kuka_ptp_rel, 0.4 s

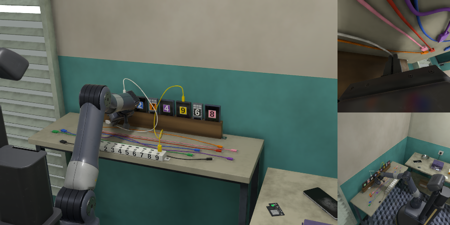R joints -4 40 66 45 53 105, 671 167 875, 38 59 -71, -84 54 0, 2. Torso joints 305. Base. Camera -868 -686 1639, 87 32 -38, 34 -94 -2

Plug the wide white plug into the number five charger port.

PTP_REL {A1 1.86, A2 2.42, A3 -4.08, A4 1.39, A5 11.90, A6 -10.66}
GRIP(0.4)
